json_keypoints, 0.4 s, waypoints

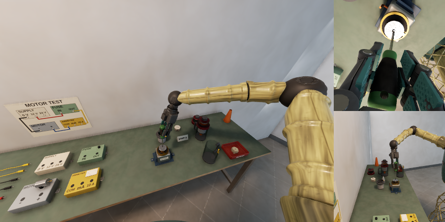R 658 -23 1115, -12 29 -95, -89 -46 -3, 31. Base. Camera 138 -7 1619, 83 -5 -55, -6 -100 0
{"arm": {"points": [672.7, -57.7, 1228.9, 681.0, -11.2, 1115.7, 635.9, -34.6, 1114.2]}, "base": [0.0, 0.0, 0.000]}

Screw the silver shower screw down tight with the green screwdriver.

{"arm": {"points": [640.4, -60.0, 1224.8, 657.8, -25.4, 1110.7, 638.0, -22.1, 1110.5]}}
